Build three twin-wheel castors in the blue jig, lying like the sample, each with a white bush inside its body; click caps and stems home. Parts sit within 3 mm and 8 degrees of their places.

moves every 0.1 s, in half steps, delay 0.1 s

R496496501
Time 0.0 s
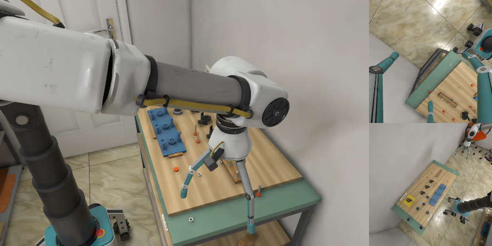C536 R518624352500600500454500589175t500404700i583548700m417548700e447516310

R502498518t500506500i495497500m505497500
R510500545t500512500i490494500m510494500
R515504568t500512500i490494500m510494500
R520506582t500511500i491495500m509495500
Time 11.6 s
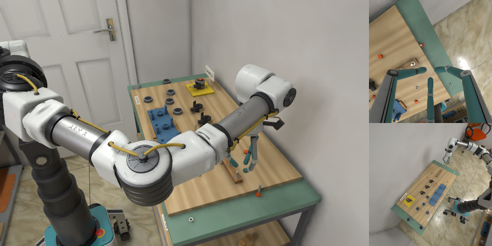C536 R541650403499600501433500426024t500482700i516509699m484509699e478589341

R580564527
R560576521
R536574513
R516560507
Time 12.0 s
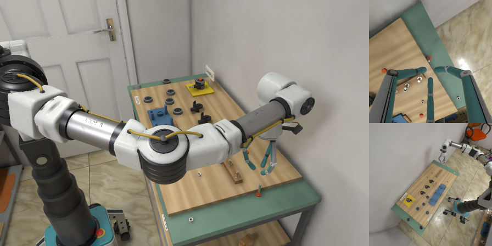C536 R556660408499600500433499426024t500482700i516509699m484509699e484592355

R504534501
hold
R498502500
R496498501
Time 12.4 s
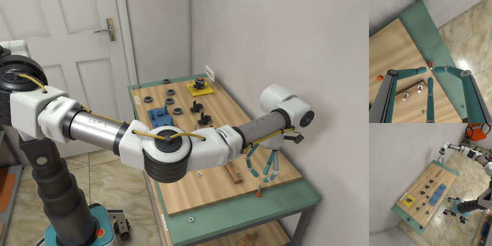C536 R559668409500600500433500426024t500482700i516509699m484509699e484595358

hold
hold
R496500499
R493506497500498500500
R493518497
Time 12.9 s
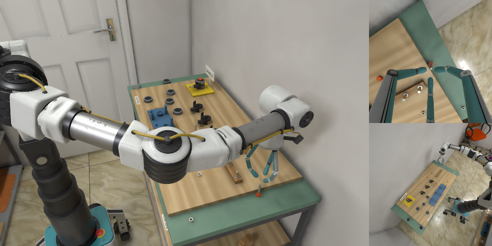C536 R558669409500600500433500426024t500482700i516509699m484509699e484595358

R496528499
R496536501
R496540501
R496540501
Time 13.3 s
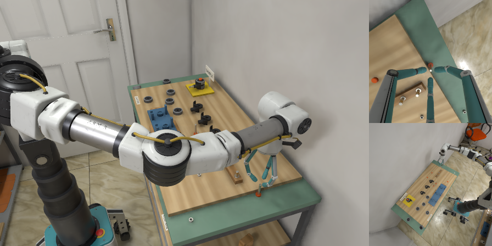C536 R558674408500600500433500425024t500482700i516509699m484509699e484597358

R498538500
R496538501
R496536501
R496522501
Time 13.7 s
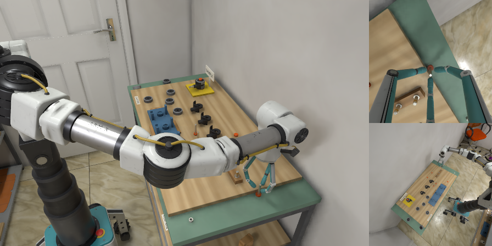C536 R558682408500600500433500426024t500482700i516509699m484509699e483600359

hold
hold
hold
Rt500504500i498499500m502499500
Rt500506500i496498500m504498500
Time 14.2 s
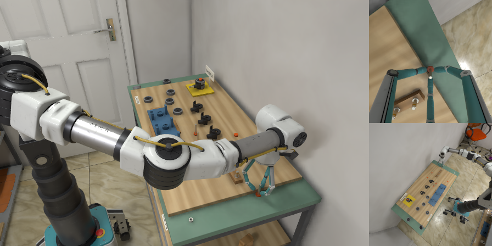C536 R558684408500600500433500425024t500482700i516509699m484509699e483601359

Rt500506500i496498500m504498500
Rt500506500i496498500m504498500
Rt500506500i496498500m504498500
Rt500506500i496498500m504498500
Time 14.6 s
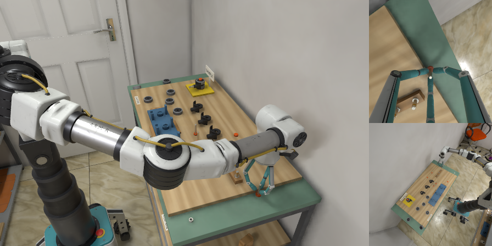C536 R558684408500600500433500425012t500489700i511507699m489507699e483601359

Rt500506500i496498500m504498500
Rt500501500i500499500m500499500
Rt500505498i494496498m505496498
Rt500506497i492495497m508495497
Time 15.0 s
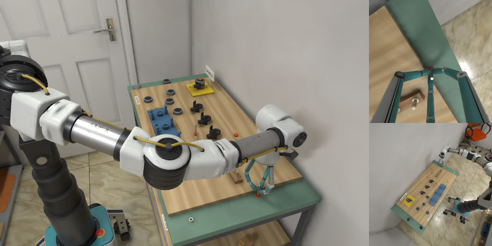C536 R558684408500600500433500425005t500494701i509506700m491506700e483601359

Rt500507497i491495497m509495497
hold
hold
R497478503i492496497m508497497
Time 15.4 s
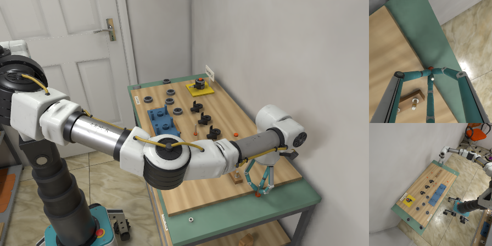C536 R558684408500600500433500425003t500496699i508505700m492504700e483601359

R493454506
R479428517
R459416530500498500500
R437416549500494500500
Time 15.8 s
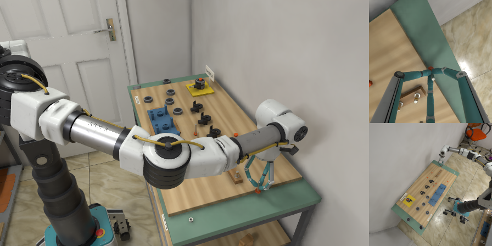C536 R557678409500600500433500426003t500496699i508505700m492505700e483599358

R422424562500492500500
R410436573500492502500
R402446577500492502500
R399456582500490502500t500504499i491497497m509498497
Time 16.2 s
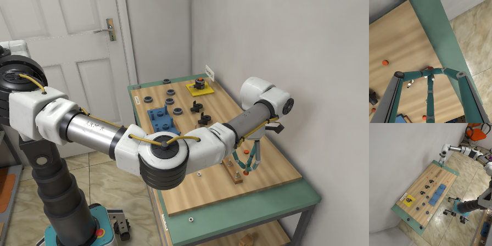C536 R545665419501600500436501423003t500496699i508505700m492504700e483595354

R398462584500490502500
R398470584500490502500
R397474582500490502500
R397478582500490502500
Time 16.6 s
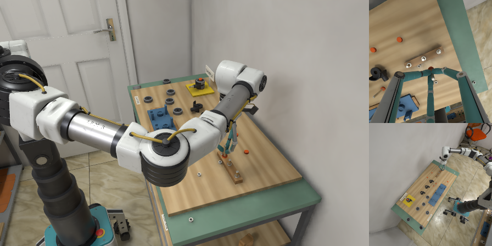C536 R527658434501600500441500419003t500496699i508505700m492505700e484595356

R396482585500490502500
R396488585498490500500
R394492585498490500500
R394498585500492500500
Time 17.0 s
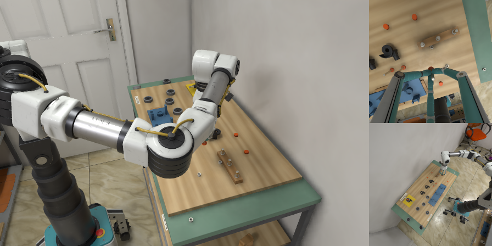C536 R509655448501600500446500416003t500496699i508505700m492505700e486596364

R396504585500492502500
R397512582500490502500
R401522579500490502500
R415544568500492502500t500503499i490497496
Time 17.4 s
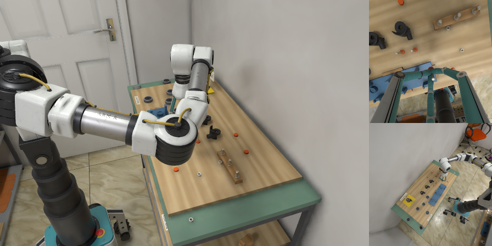C536 R491656463500600500451500413003t500496699i508505700m492505700e488599377

R436562551500494500500
R461566529
R482558512
R493536504
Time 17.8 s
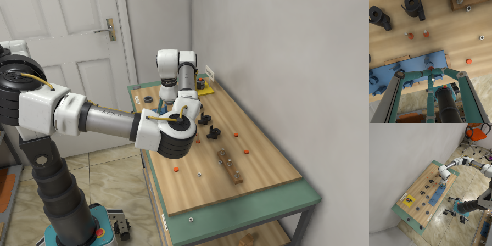C536 R479666473500600499455499411003t500496699i508505700m492505700e487605386

hold
R498502500
hold
hold
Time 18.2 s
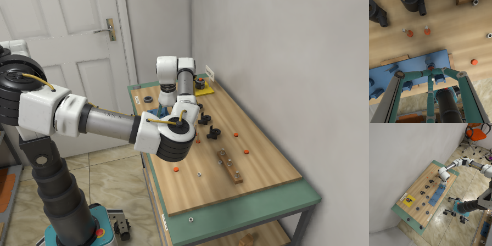C536 R478670474500600500455500411003t500496699i508505700m492505700e486607386

hold
R498498500
R499500504
R502502508502502500500
R502504508
R501506504
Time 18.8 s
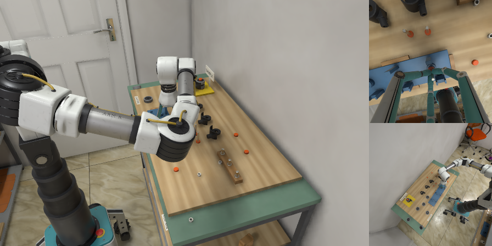C536 R479671475500600500454500411003t500496699i508505700m492505700e486607387

R498510500
R496510501
R498510500
R498508500
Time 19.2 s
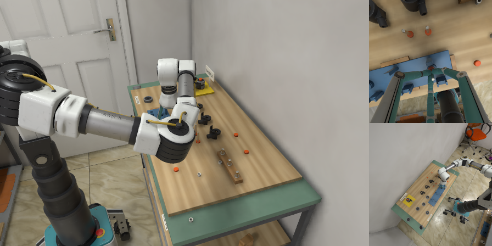C536 R479673475500600501454501411003t500496699i508505700m492505700e486608386

R498506500
hold
R498496500
hold
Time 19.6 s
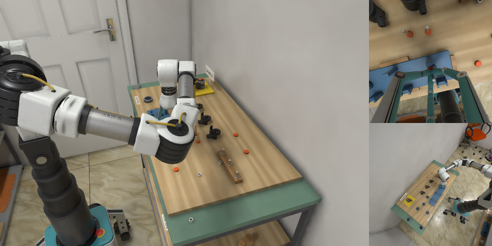C536 R479674475500600501454501411002t500497699i508505699m492505700e486609386

R498496502
hold
hold
hold
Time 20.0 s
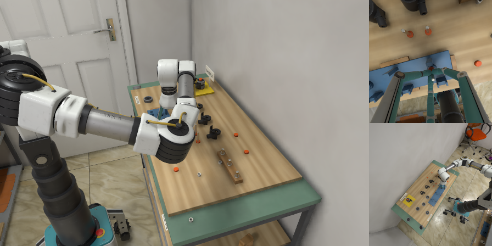C536 R479673475500600501454501411003t500496699i508505699m492505700e486609386

Rt500501500i495499499m505499499
Rt500499500i500500501m500500501
Ri501500500m499500500
Rt500498499i501501499m499501499
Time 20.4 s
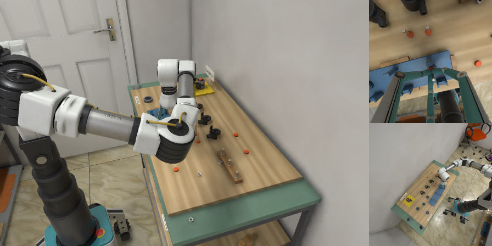C536 R479673475500600501454501411005t500496699i509506700m491506701e486609386

Rt500498500i501501499m498501499
Rt500497501i502502500m498502500
Rt500489501i507504500m494504500
Rt500489500i507503500m494503500
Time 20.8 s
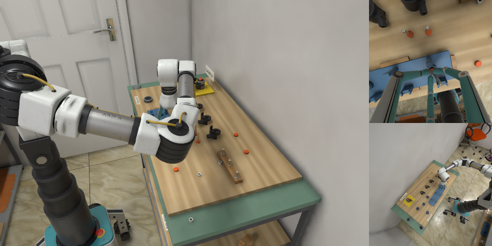C536 R479673475500600501454501411010t500492700i511507699m488507700e486609386

Rt500492500i504501500m497501500
Rt500497500i500499500
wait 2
R498486500
R498468500
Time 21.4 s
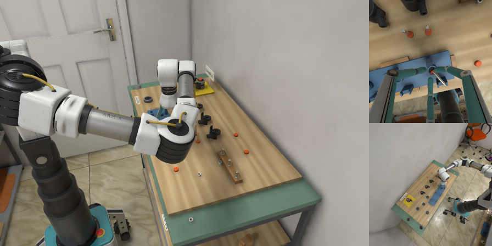C536 R479673475500600501454501411024t500482700i516509699m484509700e486609386

R509446502
R526430505
R557436508
R589458513498498500500
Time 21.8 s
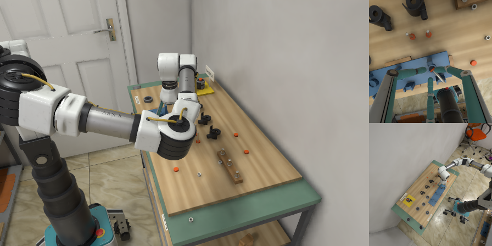C536 R481666475500600501454501411024t500482700i516509699m484509700e487605387

R608488515
R610514515
R591530513
R557540508
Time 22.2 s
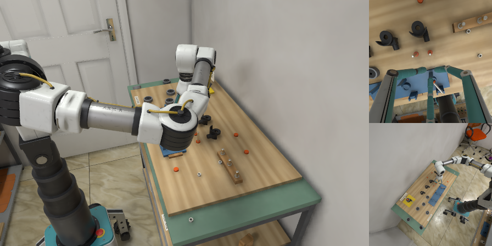C536 R498662477499600500455499411024t500482700i516509699m484509700e488600390

R528536504
hold
R500506500
hold
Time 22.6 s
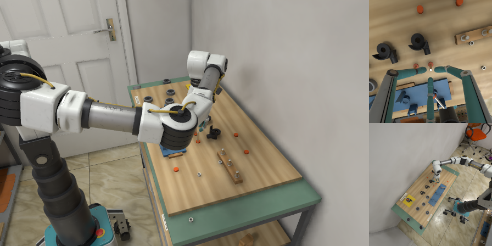C536 R506668478499600500455499411024t500482700i516509699m484509700e488602392

hold
R498508500
R498520500
R498528500
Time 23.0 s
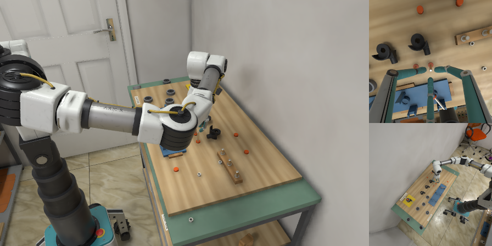C536 R506669478500600500455500411024t500482700i516509699m484509700e488602391

R496530501
R496530499
R496530499
R498530498502502498500
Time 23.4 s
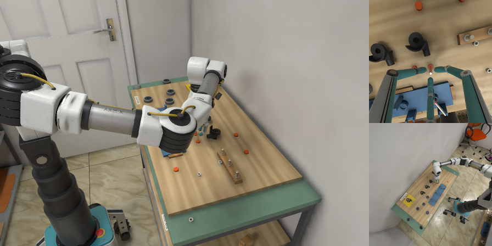C536 R506674478500600500455500411024t500482700i516509699m484509700e487605391

R498528500
R496518501
R496508501500500500500
hold
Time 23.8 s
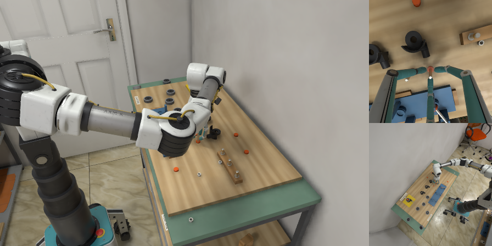C536 R506680478501600500454501411024t500482700i516509699m484509700e486607391

hold
R498496500
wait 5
Rt500506500i496498500m505497500
R498498502
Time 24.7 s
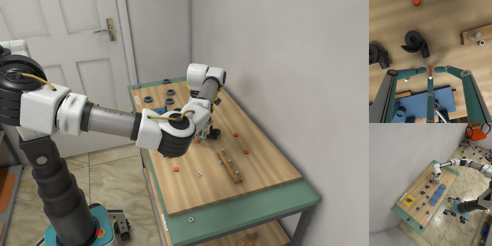C536 R506680478500600500454500411023t500482700i516509699m484509700e486607391

Rt500506500i496498500m505497500
Rt500506500i496498500m505497500
Rt500506500i496498500m505497500
Rt500506500i496498500m505497500
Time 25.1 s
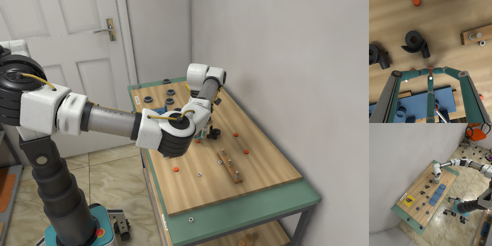C536 R506680478500600500454500411007t500491700i510506699m491505700e486607391

Rt500501499i500499500m501499499
Rt500505498i495497498m506496497
Rt500506497i492496497m508495496
hold
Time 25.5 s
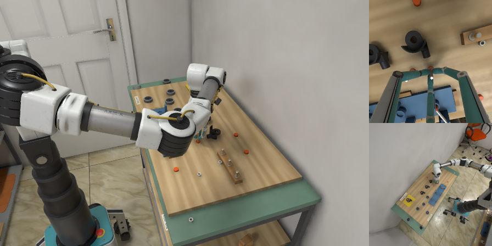C536 R506680478500600500454500411004t500493699i509505699m493504700e486607391

Ri493496497
hold
Rm508496497
hold
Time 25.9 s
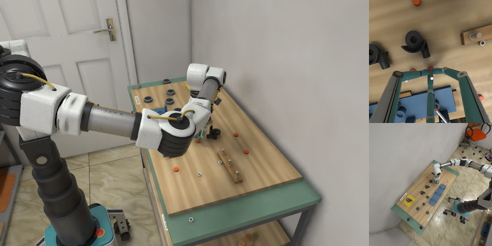C536 R506680478500600500454500411004t500493699i509505699m493504699e486607391

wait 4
R498498498
hold
hold
hold
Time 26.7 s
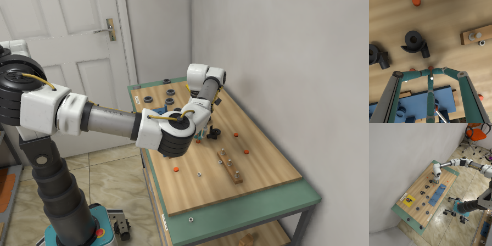C536 R506680478500600500454500411004t500494699i509505699m493504699e486607391

R497478503
R493456504
R478432513
R460420523
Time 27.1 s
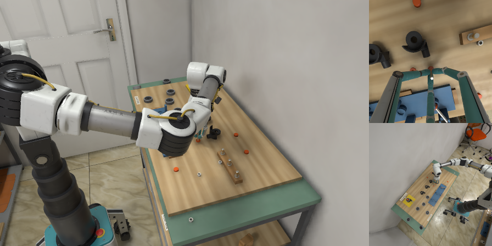C536 R506677478500600500454500411004t500494699i509505699m493504699e487606391

R437422539
R416430554
R401446561
R394460567
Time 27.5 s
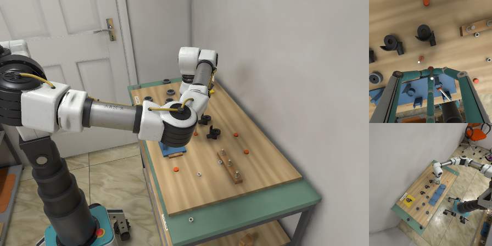C536 R497664484501600501454501411004t500494699i509505699m493504699e488601396

R392480567
R394498567
R410524555
R429548540
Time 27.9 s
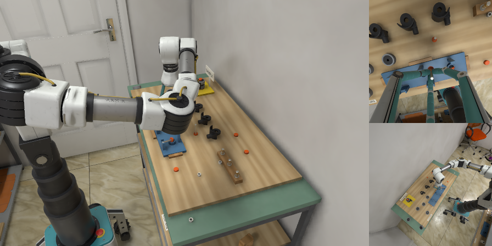C536 R478660496501600500454501411004t500494699i509505699m493504699e486601408

R458560524
R480556511t500504499i493495497m508497497
R495534503
R498516498
